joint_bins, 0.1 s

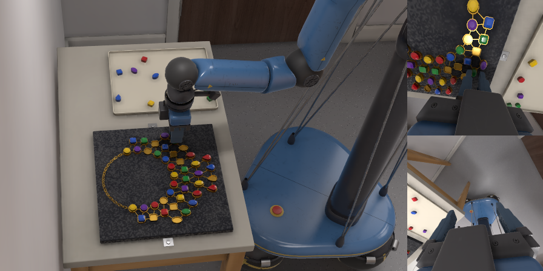R joints -27 28 86 0 -114 27, 532 12 141, 0 0 -100, 0 -100 0, 94. L joints 44 2 104 0 -106 -9, 346 469 44, 0 0 -100, 56 -83 0, 17. Torso joints 760. Base. Camera -69 1438 1387, 21 -58 -79, -90 -44 9

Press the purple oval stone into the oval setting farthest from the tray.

128 128 128 128 128 128 255 120 130 127 128 126 127 47 128 128 128 128
